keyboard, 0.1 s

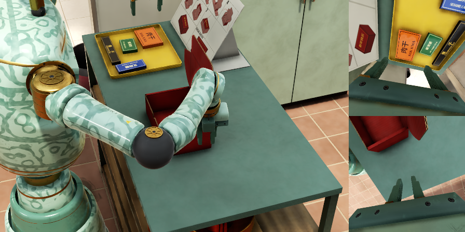R 71 1062 1219, 0 99 13, 100 -1 8, 24. L -129 1082 2023, -7 98 19, -95 0 -32, 95. Base. Camera 1228, -1 63 78, 100 2 0

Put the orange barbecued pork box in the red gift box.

L> a1 f20 w2
